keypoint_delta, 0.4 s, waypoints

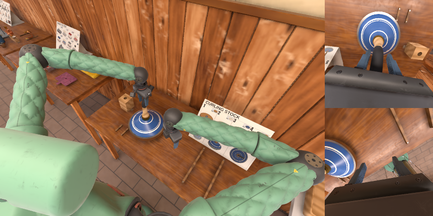R 44 783 429, 0 100 0, 50 0 -87, 75. L -123 739 678, 0 100 -1, -73 0 68, 46. Base. Camera 1015, -1 76 65, 100 1 0

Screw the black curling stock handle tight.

R500499499501501500501501500 L471449485530500473471500527 B500500500
